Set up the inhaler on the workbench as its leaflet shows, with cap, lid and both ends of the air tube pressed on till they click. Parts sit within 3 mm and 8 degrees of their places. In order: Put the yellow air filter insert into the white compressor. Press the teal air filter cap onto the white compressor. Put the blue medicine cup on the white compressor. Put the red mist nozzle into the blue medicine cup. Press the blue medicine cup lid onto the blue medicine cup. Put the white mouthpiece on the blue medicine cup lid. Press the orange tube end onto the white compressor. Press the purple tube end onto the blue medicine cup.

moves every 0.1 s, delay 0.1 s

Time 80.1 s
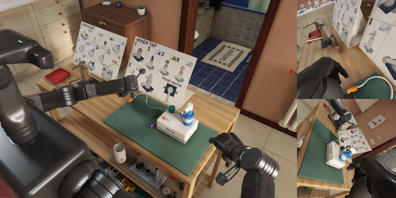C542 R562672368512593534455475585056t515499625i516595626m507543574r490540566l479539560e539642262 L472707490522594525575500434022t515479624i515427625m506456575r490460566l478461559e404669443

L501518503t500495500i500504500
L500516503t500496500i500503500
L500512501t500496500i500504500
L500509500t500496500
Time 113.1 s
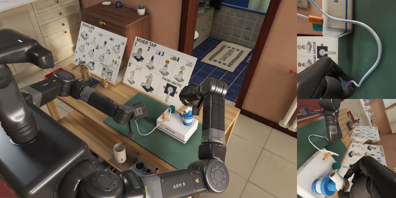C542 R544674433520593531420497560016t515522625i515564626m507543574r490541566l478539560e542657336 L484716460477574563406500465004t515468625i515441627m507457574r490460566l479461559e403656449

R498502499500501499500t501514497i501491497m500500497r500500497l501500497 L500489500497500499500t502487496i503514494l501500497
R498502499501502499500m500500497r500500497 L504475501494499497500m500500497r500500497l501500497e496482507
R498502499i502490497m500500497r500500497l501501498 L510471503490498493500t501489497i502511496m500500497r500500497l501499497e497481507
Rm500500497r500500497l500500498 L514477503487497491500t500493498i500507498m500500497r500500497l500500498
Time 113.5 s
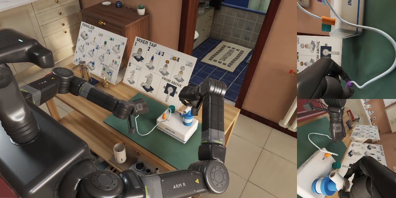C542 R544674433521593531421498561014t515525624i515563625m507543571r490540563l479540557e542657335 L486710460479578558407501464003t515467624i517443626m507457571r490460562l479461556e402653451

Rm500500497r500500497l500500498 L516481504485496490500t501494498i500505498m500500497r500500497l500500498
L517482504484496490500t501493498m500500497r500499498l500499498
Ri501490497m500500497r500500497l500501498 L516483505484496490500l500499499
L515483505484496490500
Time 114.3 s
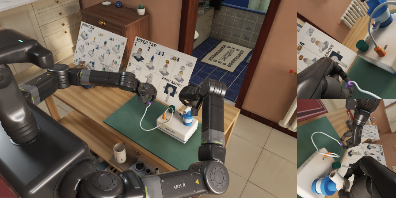C542 R544674433521593531421498561014t515525624i515563625m507544564r490541557l478541552e542658335 L500695462500599514412507452004t515468624i516442626m507456566r490459559l479460553e400648452

Rt503511498r500501499 L515484504485496490500e504496500
L516484504484497490500e505495500
L516484504484497490500
L515485503484496490500
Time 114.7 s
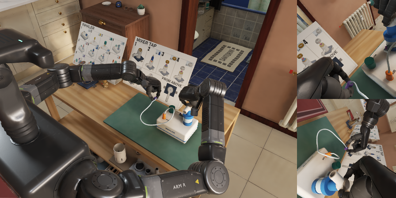C542 R544674433521593531421498561014t515525624i515563625m507544563r490542556l478542551e542657335 L508687464514599491416507446004t515468624i516442626m507456566r490459559l479460553e401647452

L516486502485496490500
L517486500485496490500
L519488495484496490500
L520491489484496490500
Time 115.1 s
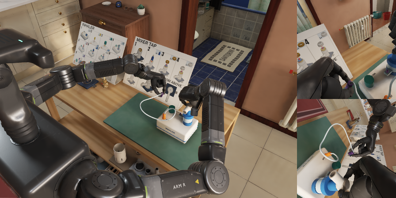C542 R544674433521593531421498561014t515524624i515563625m507544563r490542556l478542551e542657335 L516681463529591470420505440004t515467624i516442626m507456566r490459559l479460553e404649451

L524495478486497491500
L528499467486497491500
L529503459488497492500e518510490
L527507458490497493500
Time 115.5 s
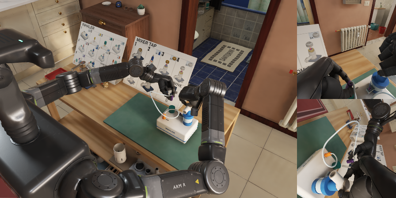C542 R544674433521593531421498561014t515525624i515563625m507544563r490542556l478542551e542657335 L528678452542578453424502435004t515467624i516442626m507456566r490459559l479460553e410654448

L520512468493498496500
L511516481496499498500
L504511492498499498500
hold
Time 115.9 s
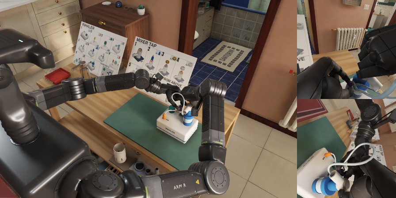C542 R544674433521593531421498561014t515525624i515563625m507544563r490542556l478542551e542657335 L536683440547571447425500433004t515467624i516442626m507456566r490459559l479460553e416659443

hold
Lt500494499i501507499m500500501r500499501
hold
hold
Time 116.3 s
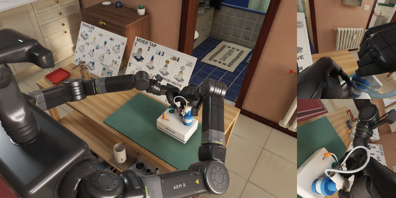C542 R544674433521593531421498561014t515525624i515563625m507544563r490542556l478542551e542657335 L536683440548570447426500433004t515468624i516442626m507456567r490458559l479460553e416660443

Lt501493498i501508497
hold
L499502500
L500506500
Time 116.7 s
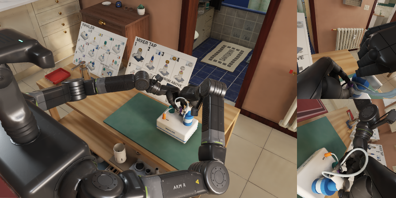C542 R544674433521593531421498561014t515525624i515563625m507544563r490542556l478542551e542657335 L536683440548570447426500433004t515468625i516443626m507456567r490458560l479460553e416660443

L501508500
L500506500
L499506500
L498507500
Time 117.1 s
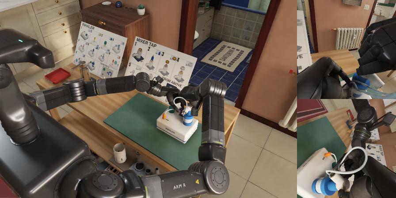C542 R544674433521593531421498561014t515525624i515563625m507544563r490542556l478542551e542657335 L537685440548570447426500433004t515468625i516443626m507456567r490458560l479460553e416661442

L498507500
L499507500
L499507500t500491498i501508498m500500499r500500499
Lt500489497i502509497
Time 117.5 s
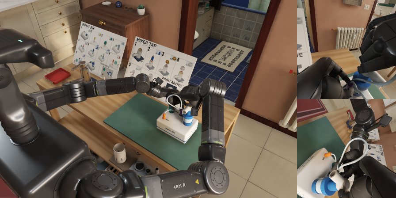C542 R544674433521593531421498561014t515525624i515563625m507544563r490542556l478542551e542657335 L536687440548570447426500433004t516468625i516443625m507456567r490458560l479460553e416662442

Lt500488497i502510497m500499498r499500498l500499499
Lt500487497i502512496m500499498r499499498l500499498
Lt500486496i501513495m500499497r500499498
Lt500486496r500499498
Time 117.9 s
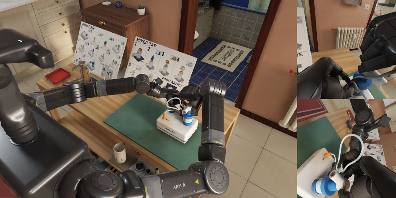C542 R544674433521593531421498561014t515525624i515563625m507544563r490542556l478542551e542657335 L536688440548570447426500433004t516468625i516443626m507455565r490457558l478459552e416662442

hold
hold
hold
hold
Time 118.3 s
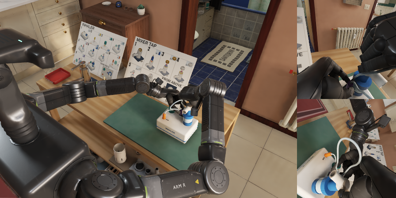C542 R544674433521593531421498561014t515525624i515564625m507544563r490542556l478542551e542657335 L536688440548570447426500433004t516468625i516443626m507455563r490457556l478459551e416662442

Rt501511498i502489497r499501499
hold
hold
Rt502518495i503482494r500500501l500500501 L499505499500500499500t501479493i504520492
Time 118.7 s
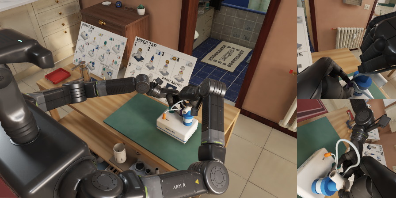C542 R544674433521593531421498561014t515525624i516564625m507544563r490543556l478542551e542657335 L536688440548570447426500433004t516468625i516443626m507455563r490457556l478459551e416662442

Rt503525493i504476491 L498506498501500499500t502473489i505526488
R499502499t503525492i504475490 L498508498502500499500t502472489
R499502499r500500499l501500500 L498509498502501499500i502526487
L498510498501501499500
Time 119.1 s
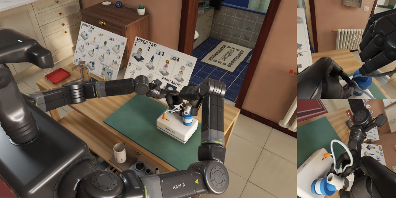C542 R544673433521593531421497561011t513527624i527561625m507544563r490543557l478542552e542657335 L536688440550570448426503433003t517467625i517444626m507455563r490457556l478459551e416663441

Rt506523493i490480492 L498511498501500499500
L498512498
L499512497502500500500
Ri500475490
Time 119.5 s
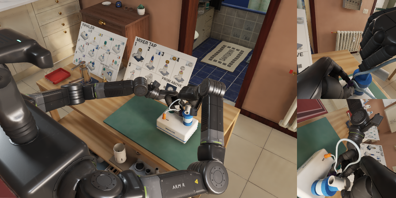C542 R543674433521593531421497561011t509528623i520564626m507544563r490543556l478542551e542658335 L536689440551569449426506433003t517467625i517443626m507455563r490457556l478459551e414664441

Rt507525492i502472489 L499508497
hold
hold
hold
